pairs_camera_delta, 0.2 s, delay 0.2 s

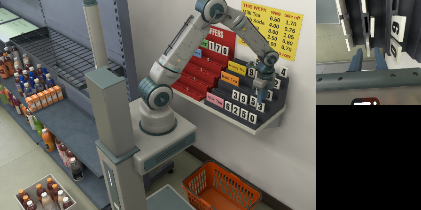R 482 -28 1493, 7 81 58, 74 -44 51, 25. Base. Camera 1016, -7 -81 -58

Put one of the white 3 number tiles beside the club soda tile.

position x=-1 y=+2 z=+1 rotation rx=-0.1 ry=+0.1 rz=+0.0 | base forward=+0 left=+0 turn_left=+0.0
